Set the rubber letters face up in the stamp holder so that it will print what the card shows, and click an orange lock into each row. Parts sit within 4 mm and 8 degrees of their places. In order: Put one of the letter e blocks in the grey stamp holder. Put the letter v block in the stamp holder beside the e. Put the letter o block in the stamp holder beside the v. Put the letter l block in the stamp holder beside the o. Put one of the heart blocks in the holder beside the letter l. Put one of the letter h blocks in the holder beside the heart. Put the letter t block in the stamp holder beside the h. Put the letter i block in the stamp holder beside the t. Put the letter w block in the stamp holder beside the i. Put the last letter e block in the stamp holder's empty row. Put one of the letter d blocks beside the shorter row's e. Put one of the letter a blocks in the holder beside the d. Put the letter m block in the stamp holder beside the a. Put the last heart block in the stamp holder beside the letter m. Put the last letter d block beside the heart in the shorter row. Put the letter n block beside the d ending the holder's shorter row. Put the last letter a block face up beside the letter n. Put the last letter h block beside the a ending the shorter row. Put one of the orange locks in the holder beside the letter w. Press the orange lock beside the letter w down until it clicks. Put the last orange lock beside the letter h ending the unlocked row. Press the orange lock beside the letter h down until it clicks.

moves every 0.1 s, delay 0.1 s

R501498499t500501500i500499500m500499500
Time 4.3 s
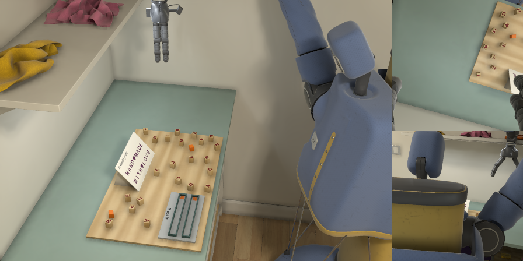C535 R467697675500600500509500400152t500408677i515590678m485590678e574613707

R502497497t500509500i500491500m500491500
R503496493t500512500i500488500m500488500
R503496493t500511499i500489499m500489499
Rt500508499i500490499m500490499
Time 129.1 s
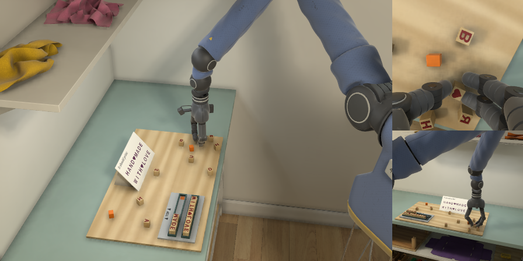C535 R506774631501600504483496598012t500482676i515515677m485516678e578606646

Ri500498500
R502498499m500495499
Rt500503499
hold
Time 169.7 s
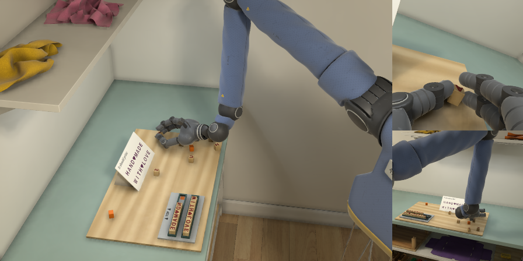C535 R468772639418534545532463587008t500483676i515511677m485516678e537627630

R502501500e493504495
R502501500e493503495
R502502499e493503496
R501501499e493503495
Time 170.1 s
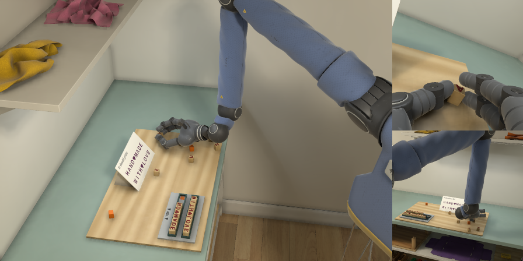C535 R468773638418534545532463587008t500484676i515511677m485516678e532627626

Re497503499
R502499500
hold
hold
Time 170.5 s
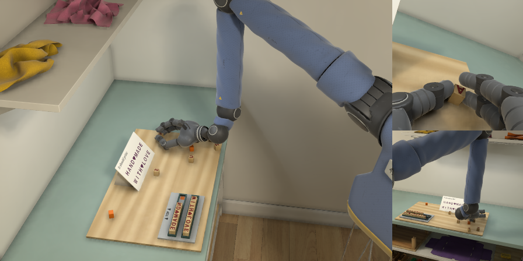C535 R468774639418534545532463587008t500484676i515511677m485517678e530627624

Rt500503499m500494498
Rt500501500m500498499e501501502
Rt500499500i500501500m500501500e497500497
Rt500498500i500502500m500502500
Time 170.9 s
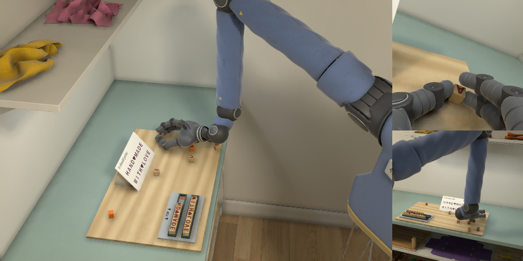C535 R468774639418534545532463587009t500483676i515511677m485517679e529627622

Rt500497500i500504500m500503500
Rt500496500i500505500m500504500
Rt500492500i500511501m500507500
Ri500510501
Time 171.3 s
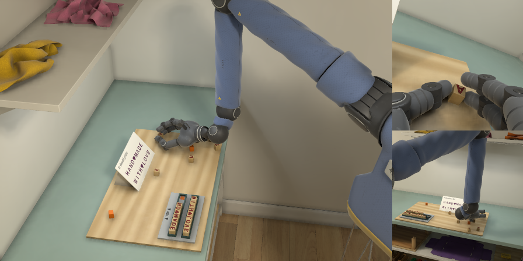C535 R468774639418534545532463587017t500479676i515515677m485521679e529626622

Ri500508501
hold
R502498499t500498500
R502492499e499494496
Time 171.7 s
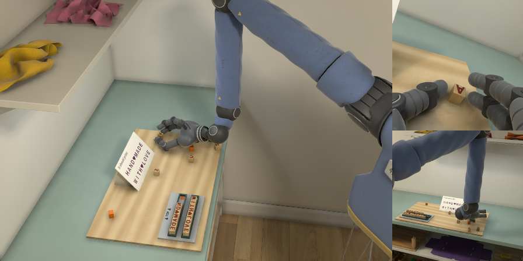C535 R468774639418534545532463587028t500474676i515525678m485526679e529626621

R501484499t500502500i500497500m500496499e497483487
R501473499499500500500t500502500i500499500m500497499e503468484
R502466499497501499500t500505499i500497499m500495498e512458484
R503473500490504500500t500499500i500501500m500499500e523460497
